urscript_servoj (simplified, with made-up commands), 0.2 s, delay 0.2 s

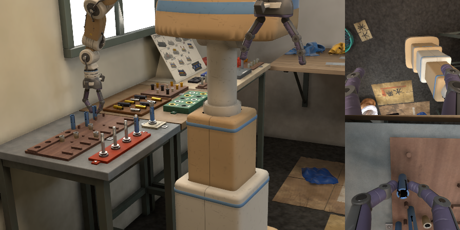R joints -20 66 -95 42 27 21 8, -96 -666 42, 0 0 -100, -8 100 0, 15, tips 0 -16 146, 0 16 147. L joints 117 48 -102 133 -84 19 -96, 294 284 415, 0 0 -100, 0 -100 0, 126, tips 0 75 146, 0 -74 147. Torso joints 732. Base. Camera 1383 713 641, -79 -53 -30, -54 84 -3
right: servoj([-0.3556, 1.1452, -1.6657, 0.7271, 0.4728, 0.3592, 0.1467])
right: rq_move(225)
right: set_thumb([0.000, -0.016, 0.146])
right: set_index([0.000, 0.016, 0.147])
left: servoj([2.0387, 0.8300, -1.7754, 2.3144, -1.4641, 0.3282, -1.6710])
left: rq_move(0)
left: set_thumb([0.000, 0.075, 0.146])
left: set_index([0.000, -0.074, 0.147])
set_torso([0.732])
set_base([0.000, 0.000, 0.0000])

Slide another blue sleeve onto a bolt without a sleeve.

right: servoj([-0.3519, 1.1701, -1.6728, 0.7685, 0.4739, 0.3435, 0.1406])
right: rq_move(255)
right: set_thumb([0.000, -0.005, 0.141])
right: set_index([0.000, -0.001, 0.140])
set_base([0.000, 0.000, 0.0002])
